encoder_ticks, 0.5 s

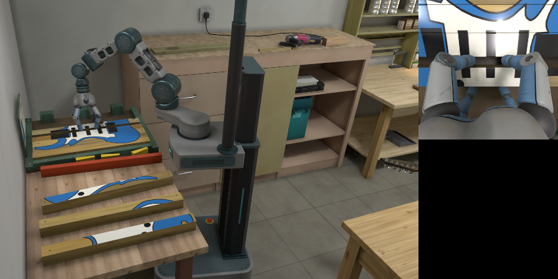R joints 44 -21 34 98 -20 55 24, 553 -193 883, -6 24 -97, 85 -50 -17, 81, tips 0 -49 157, 50 0 157, 0 51 157, -50 0 157. Torso joints 590. Base. Camera 285 1530 1770, -17 -86 -49, -99 16 6
2553,1805,2437,3157,1821,2675,2324,81,0,-49,157,50,0,157,0,51,157,-50,0,157,590,0,0,2048

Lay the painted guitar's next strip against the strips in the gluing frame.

2546,1811,2430,3182,1778,2666,2357,79,0,-50,158,50,0,157,0,48,157,-48,0,158,590,0,0,2048
